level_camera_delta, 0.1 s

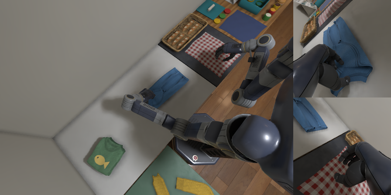R 450 812 567, -13 99 5, -91 -14 39, 32, tips 15 24 124, 21 70 125, 4 70 125, -13 71 122, -28 73 109. L -14 908 320, 7 100 6, -73 9 -67, 20, tips 15 -22 124, 15 -71 125, 6 -43 74, -10 -40 66, -22 -39 60. Base. Camera 930, -4 94 35, 100 4 0

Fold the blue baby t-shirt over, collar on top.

R500500500500500500501t500500500i500500500m500500500r500500500l500500500 L500503500500500500499t500500500i500500500m500500500l500500500 B500500500
